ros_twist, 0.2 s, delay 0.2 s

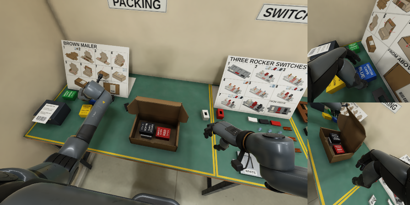R 387 -177 981, 5 6 -100, 83 55 7, 33, tips 17 22 124, 26 71 124, 6 71 125, -15 72 121. L 602 471 870, 40 2 -92, 4 -100 0, 68, tips 17 -5 124, 27 -89 125, 6 -89 125, -13 -40 67. Base. Head 10 52. Camera 124 13 1513, 61 11 -79, 17 -98 0

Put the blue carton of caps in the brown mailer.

right_twist: {linear: {x: 0.000, y: 0.000, z: 0.000}, angular: {x: 0.00, y: 0.00, z: 0.00}}
right_gripper: {position: 0.033}
right_thumb: {thumb_x: 0.000, thumb_y: 0.000, thumb_z: 0.000}
right_index: {index_x: 0.000, index_y: 0.000, index_z: 0.000}
right_middle: {middle_x: 0.000, middle_y: 0.000, middle_z: 0.000}
right_ring: {ring_x: 0.000, ring_y: 0.000, ring_z: 0.000}
left_twist: {linear: {x: 0.001, y: 0.001, z: -0.024}, angular: {x: 0.00, y: 0.00, z: 0.00}}
left_gripper: {position: 0.068}
left_thumb: {thumb_x: 0.000, thumb_y: 0.000, thumb_z: 0.000}
left_index: {index_x: 0.000, index_y: 0.000, index_z: 0.000}
left_middle: {middle_x: 0.000, middle_y: 0.000, middle_z: 0.000}
left_ring: {ring_x: 0.000, ring_y: 0.000, ring_z: 0.000}
cmd_vel: {linear: {x: 0.000, y: 0.000}, angular: {z: 0.00}}
head: {pan: 0.00, tilt: 0.00}
